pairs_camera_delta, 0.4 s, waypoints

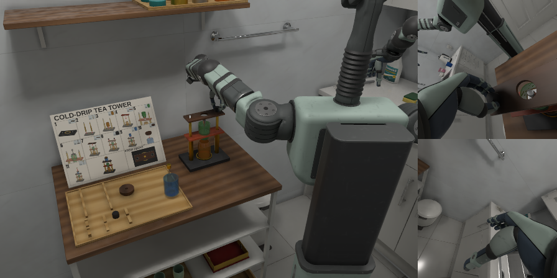R 611 -224 1243, 0 86 52, 1 -52 86, 81, tips 13 -10 103, 18 89 104, 3 90 105, -11 90 102. L 38 -134 1433, -1 85 53, -80 -33 50, 16, tips 13 -24 104, 20 -53 105, 5 -53 105, -9 -37 47. Base. Camera 879, 0 -85 -52

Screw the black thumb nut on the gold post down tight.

R: position x=-1 y=+0 z=+0 | L: position x=+0 y=+0 z=-1 rotation rx=-1.0 ry=+44.7 rz=+27.4 grip=-15 thumb thumb_x=+2 thumb_y=-14 thumb_z=-4 index index_x=-2 index_y=+10 index_z=-3 middle middle_x=-1 middle_y=+3 middle_z=-1 ring ring_x=+0 ring_y=+0 ring_z=+0 | base forward=+0 left=+0 turn_left=+0.0
